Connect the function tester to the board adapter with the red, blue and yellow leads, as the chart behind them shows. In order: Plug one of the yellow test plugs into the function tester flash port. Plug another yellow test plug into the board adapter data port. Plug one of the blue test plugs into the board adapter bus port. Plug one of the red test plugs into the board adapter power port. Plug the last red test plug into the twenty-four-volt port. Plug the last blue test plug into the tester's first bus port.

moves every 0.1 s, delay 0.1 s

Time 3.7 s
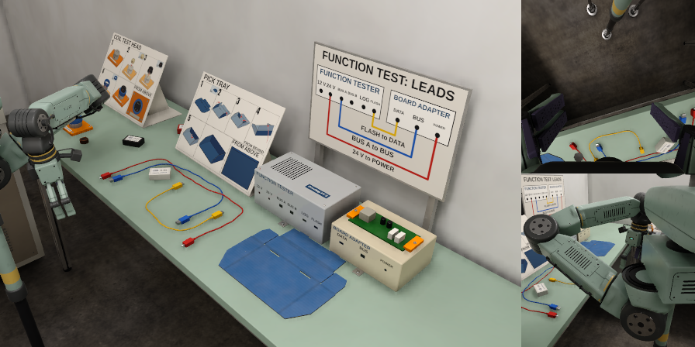C533 R375696518510599509461495592120e375655600

hold
B500499499
B499496498
B497491495
B495486492
B494481489
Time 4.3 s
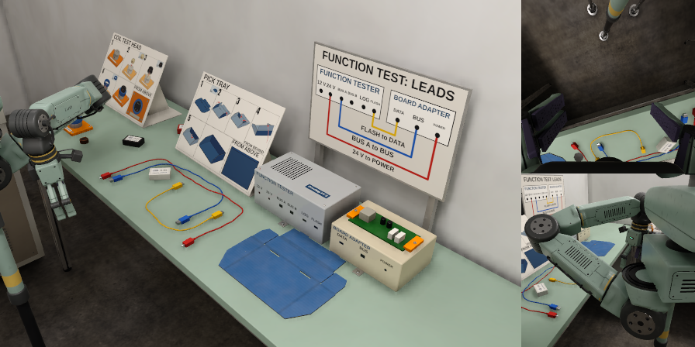C533 R376696515510599509462495592120e378655597

B493477487
B492473485
B491470483
B489466481
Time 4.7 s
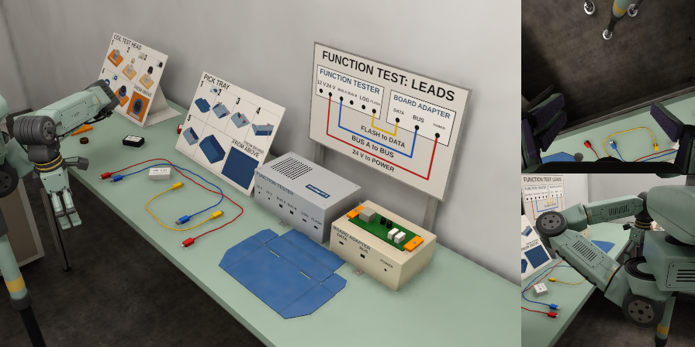C533 R384696505510599509465495594120e390655585

B488463479
B488460478
B487459476
B486456475
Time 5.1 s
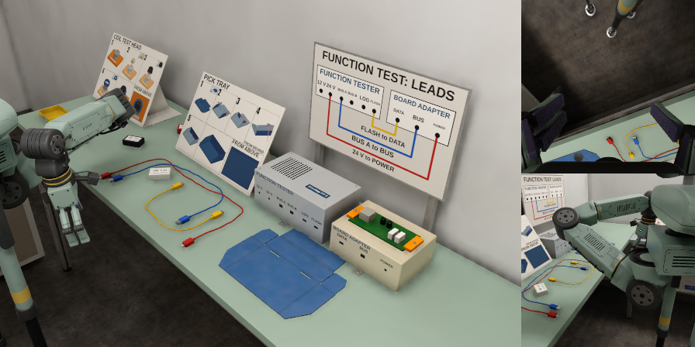C533 R396696487511599508471495596120e407655566

B485455474
B485455474
B485453473
B486454474
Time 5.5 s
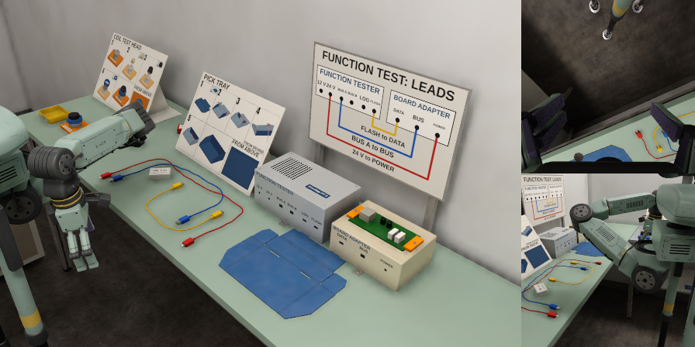C533 R408696465511599507478495597120e425655543

B486455475
B486456475
B486458476
B487459476
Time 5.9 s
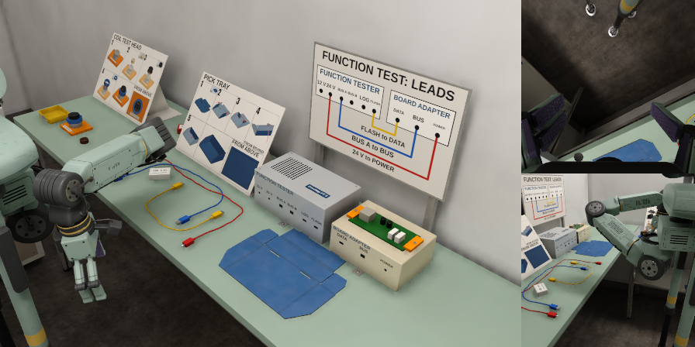C533 R419696442512599507485495599120e441655519

B488461478
B489464480
B489467482
B491471483
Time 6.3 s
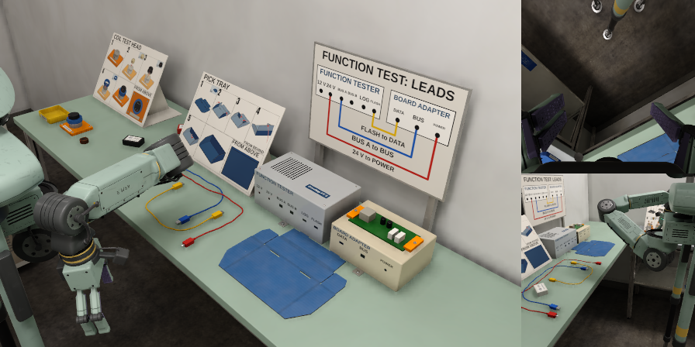C533 R426696422512599506491495599120e453655498

B492475485
B494479488
B495483491
B496488493
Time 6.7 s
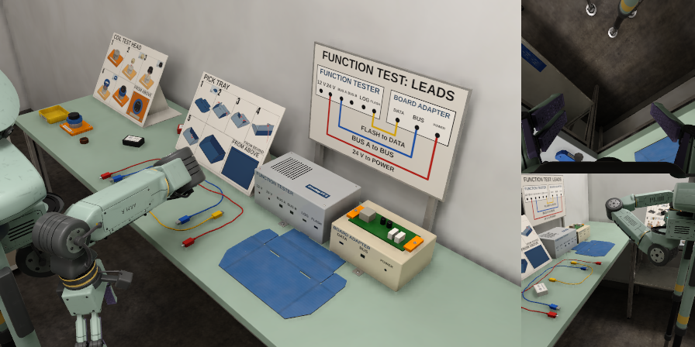C533 R430696410513599506495495600120e460655486

B497493495
hold
hold
hold
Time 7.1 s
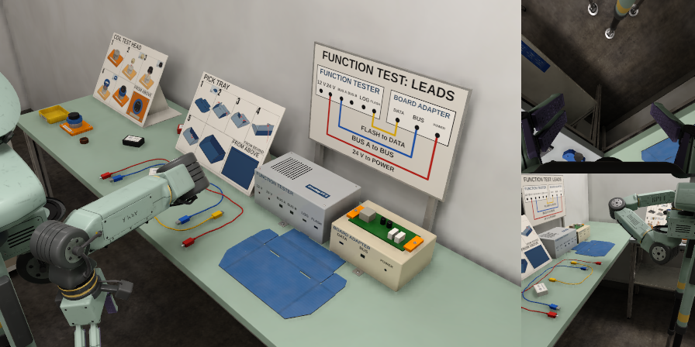C533 R431696406513599505496495600120e461655483

hold
R500500501500500500460
R501497507500500500460
R503494516500500500460
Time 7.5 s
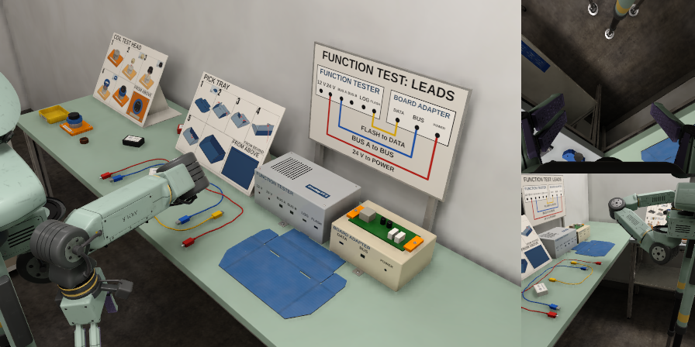C533 R431696407513599505496495600118e461655484

R506490529501503499460
R508486542503507499460e485499543
R510482552506514497460e474491554
R511479558509520496460e466489557
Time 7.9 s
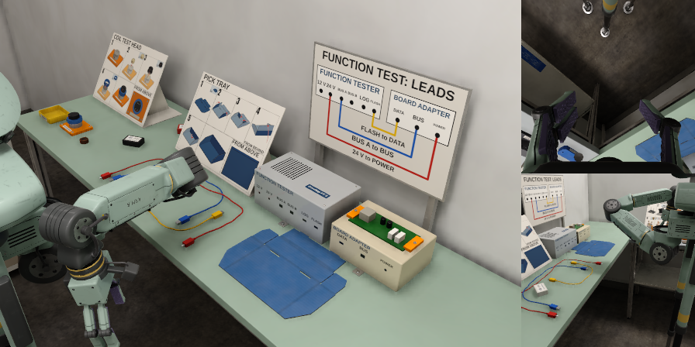C533 R434691420514599506503493600085e455655500

R511478562510525496460e458491559
R511480562511526497460e452493558
R510482563512526497500e444495557
R508485564512526498500e433498557
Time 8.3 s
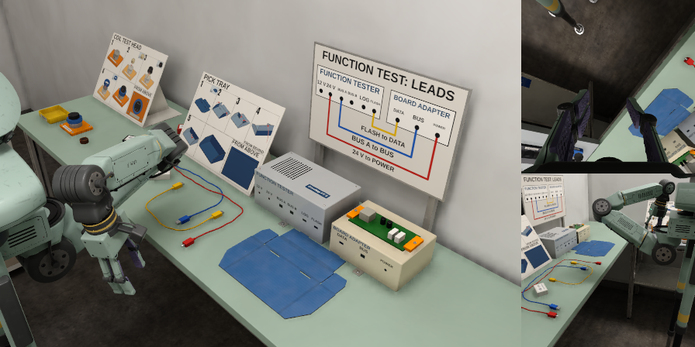C533 R438683445523597512536480591049e436653524

R506489564512526500500e426504554
R504493567512527500500e420512549
R502498567512527501500e421520541
R501501566511526502500e423526533
